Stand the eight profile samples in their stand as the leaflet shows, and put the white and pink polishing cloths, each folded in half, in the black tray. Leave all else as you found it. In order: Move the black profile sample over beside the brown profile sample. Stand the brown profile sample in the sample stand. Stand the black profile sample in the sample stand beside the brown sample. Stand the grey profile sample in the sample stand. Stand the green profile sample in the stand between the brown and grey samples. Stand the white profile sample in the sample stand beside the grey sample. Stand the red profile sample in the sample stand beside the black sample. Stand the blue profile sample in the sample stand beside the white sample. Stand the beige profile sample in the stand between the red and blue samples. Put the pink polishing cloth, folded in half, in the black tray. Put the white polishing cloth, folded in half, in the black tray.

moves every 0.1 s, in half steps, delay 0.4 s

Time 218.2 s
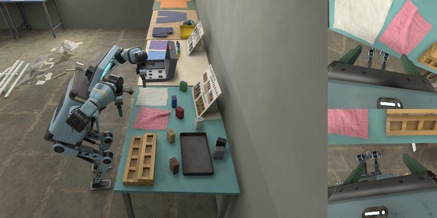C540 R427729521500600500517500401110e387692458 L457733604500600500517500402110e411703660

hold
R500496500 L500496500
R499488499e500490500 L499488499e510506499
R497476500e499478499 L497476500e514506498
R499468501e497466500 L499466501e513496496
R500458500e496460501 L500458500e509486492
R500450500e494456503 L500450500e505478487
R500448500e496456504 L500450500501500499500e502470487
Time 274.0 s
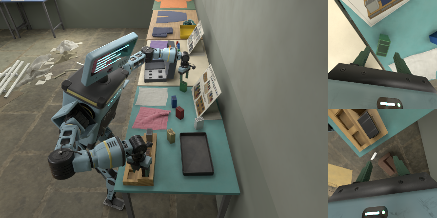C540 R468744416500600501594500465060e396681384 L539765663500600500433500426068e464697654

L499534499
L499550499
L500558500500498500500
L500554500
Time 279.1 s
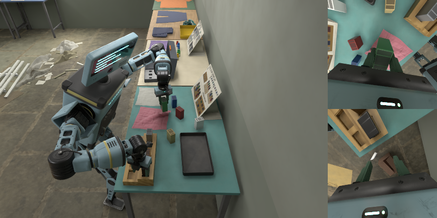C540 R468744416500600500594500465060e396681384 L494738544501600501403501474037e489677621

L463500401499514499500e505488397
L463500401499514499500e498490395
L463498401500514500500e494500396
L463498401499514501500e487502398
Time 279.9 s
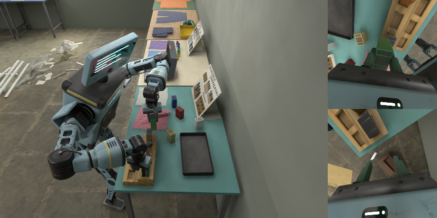C540 R468744415500600500594500465060e396681384 L478738503501600500400501494037e495672575

L498584489
L501570501e505532493
L501546501
L500520500
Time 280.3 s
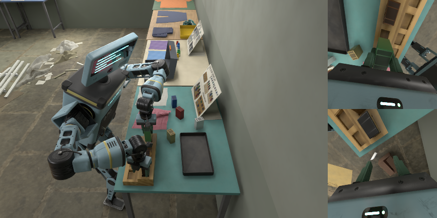C540 R468744415500600501594500465060e396681384 L470744482501600500400501504037e491676555

hold
L501500501
hold
hold
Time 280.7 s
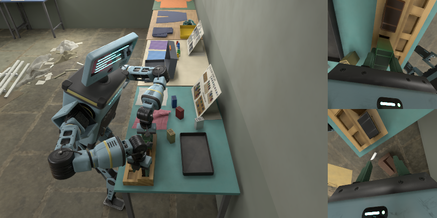C540 R468744416500600501594500465060e396681384 L470759480501600500400501505037e492684552

hold
L500502500
L499506499501500501500
L499510499
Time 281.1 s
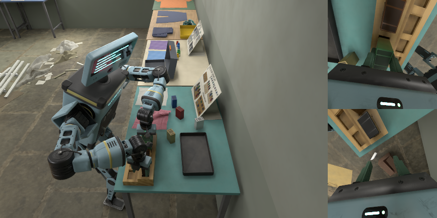C540 R468744415500600501594500465060e396681384 L470760480501600500400501505037e492685552

L499510499
L500510500
L500512500
L500512500499500501500
L500510500
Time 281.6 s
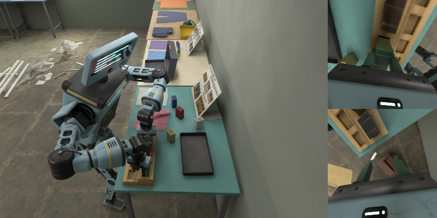C540 R468744415500600501594500465060e396681384 L469761480500600500400500505037e492686551

L500510500
L500510500
L500510500
L500512500
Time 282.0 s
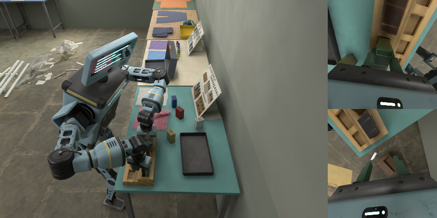C540 R468744415500600501594500465060e396681384 L469764480500600500400500505037e492687551

L500512500
L500510500
L500510500
hold
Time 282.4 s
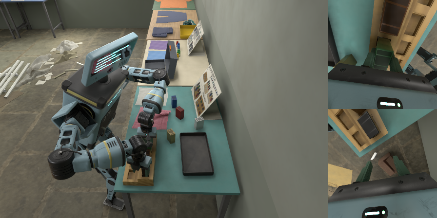C540 R468744415500600501594500465060e396681384 L469766480500600500400500505037e492689551

L500500500
hold
hold
hold
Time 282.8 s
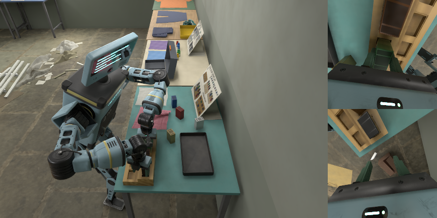C540 R468744416500600501594500465060e396681384 L469768480500600500400500505037e492690551

hold
hold
L500500500500500500516
hold
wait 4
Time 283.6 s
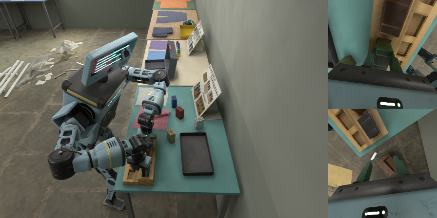C540 R468744416500600501594500465060e396681384 L469768480500600500400500505039e492690551

L500484500
L500466500
L501440501
L506424503500498500500
L521428514500490500500
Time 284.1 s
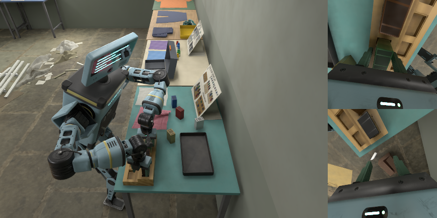C540 R468744416500600501594500465060e396681384 L469768480500600500400500505053e492690551

L537444528501478501503e508466541
L559472543501464501500e513476556
L574498554500452500500e517492563
L581514558500448500500e519506567
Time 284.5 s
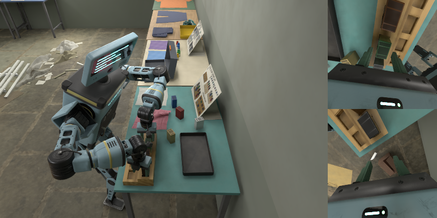C540 R468744415500600501594500465060e396681384 L470754480500600500400500503053e493684553

L584518558500448500500e516510564
L584516558500448500500e510504558
L583518560500448500504
L584516558500448500500
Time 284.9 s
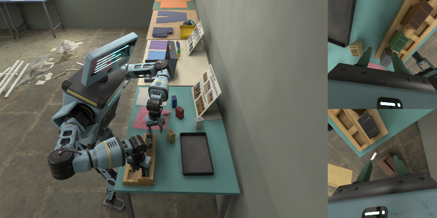C540 R468744416500600501594500465060e396681384 L484750490499600500404499474056e495679564

L585518560500448500504
L585518560501448499500
L583516560501448499500e501508537
L583516560500448500500e500506533
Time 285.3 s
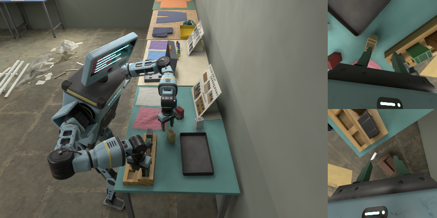C540 R468744416500600501594500465060e396681384 L503753503499600499421499438060e498681578

L584516558500448500503
L583516557500448500500
L581518558500448500500
L584516558500450497500
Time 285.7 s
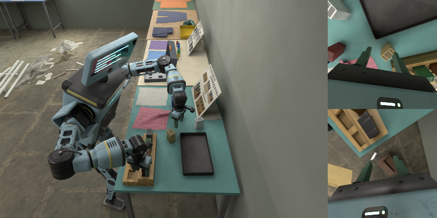C540 R468744415500600501594500465060e396681384 L521757516499600500452500412060e499684588

L584516558501450499503e500514500
L578516555500452500500
L569512548500458500500
L551512537500468500500
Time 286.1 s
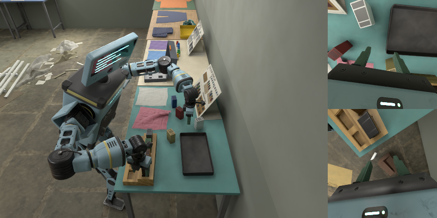C540 R468744416500600501594500465060e396681384 L540761529499600500490500401063e499688593

L534506525500478497500
L517504512
hold
L500500497500500500500
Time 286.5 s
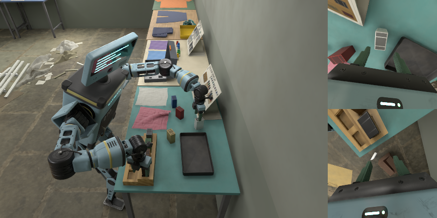C540 R468744416500600501594500465060e396681384 L556764541499600500524500403066e500692591

hold
L500500500
L500502500500500500493
L499516501501500499500
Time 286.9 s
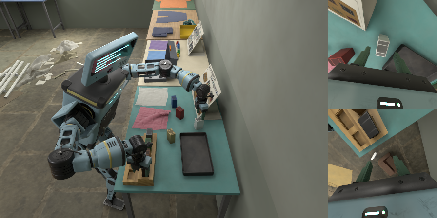C540 R468744416500600501594500465060e396681384 L559765543500600500530500405066e500694590

L499532501
L499552501
L500562500500498500500
L500554500e502524487
L500538500
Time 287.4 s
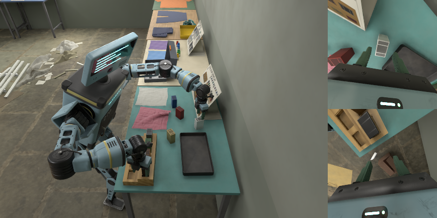C540 R468744416500600501594500465060e396681384 L559766543500600500531500405059e500695590

L500518500
L500506500
hold
L500500500500500500460
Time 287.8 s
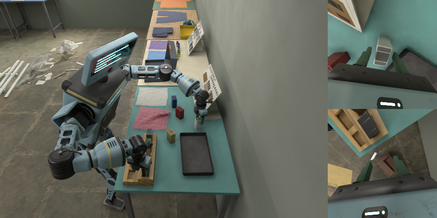C540 R468744416500600501594500465060e396681384 L559777543500600500532500405059e500701588

L500500500500500500460
L500500500500500500460
L500500500500500500462
hold
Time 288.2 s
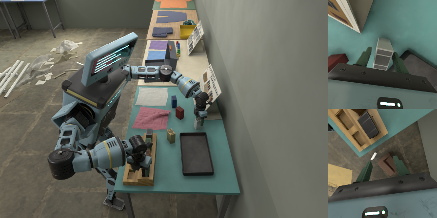C540 R468744416500600501594500465060e396681384 L559781543500600500532500405059e500702588

hold
L500482500
L499462499
L490436495
L475420491500504500500
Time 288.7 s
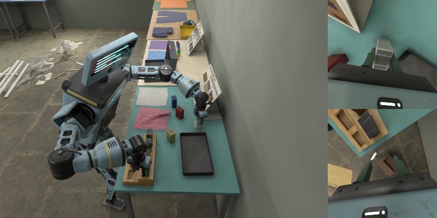C540 R468744416500600501594500465060e396681384 L559781543500600500531500405037e500702588

L450420481500524500500e494440532
L425434472501544501500
L409450467501550501500
L404460464499550501500
